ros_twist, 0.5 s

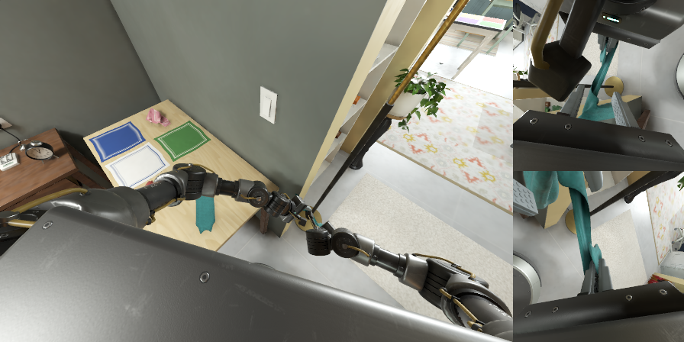R 407 -208 795, 51 -32 -80, 57 -57 59, 3. L 446 -109 834, 29 -62 -73, -57 50 -65, 50. Base. Head 15 55. Camera 121 20 1560, 55 15 -82, 26 -97 0

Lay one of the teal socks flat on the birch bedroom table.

right_twist: {linear: {x: -0.001, y: 0.000, z: 0.000}, angular: {x: 0.01, y: 0.01, z: 0.00}}
right_gripper: {position: 0.000}
left_twist: {linear: {x: 0.002, y: -0.006, z: -0.005}, angular: {x: -0.01, y: -0.02, z: 0.00}}
left_gripper: {position: 0.050}
cmd_vel: {linear: {x: 0.000, y: 0.000}, angular: {z: 0.000}}
head: {pan: 0.00, tilt: 0.00}
